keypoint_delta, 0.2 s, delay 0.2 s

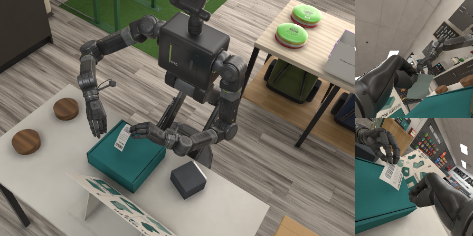R -196 1208 872, 15 91 -37, 34 -41 -85, 0, tips 14 39 124, 21 48 125, 4 50 124, -12 85 121, -27 86 109. L -66 1186 867, -94 32 12, 32 95 -4, 0, tips 15 -45 122, 20 -55 127, 4 -54 126, -12 -48 121, -28 -49 109. Base. Camera 1378, 8 78 62, 99 -10 0

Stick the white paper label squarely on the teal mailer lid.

R500500500500500500500500500t500504499i500501500m500500500r500500500l500500500 L484515501498500485498500484t498484492i499513495m500506497r500501500l500500500 B500500500
